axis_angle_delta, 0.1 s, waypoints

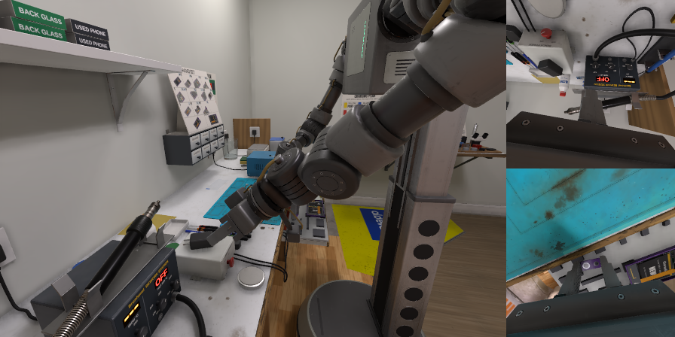R 306 -29 52, 0 0 -100, -27 -96 0, 34. L 474 462 258, 75 -6 -66, 19 97 13, 0. Base. Camera 329 843 528, 16 -94 -30, -99 -16 -3

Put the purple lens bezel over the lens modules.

right position: -1.3 -3.4 0.1; rotation: -0.01 0.00 -1.00 13.9; gripper: 2.9
left position: 0.0 -0.2 0.0; rotation: -0.48 0.03 0.87 0.4; gripper: 0.0
base: 0.0 0.0 0.0
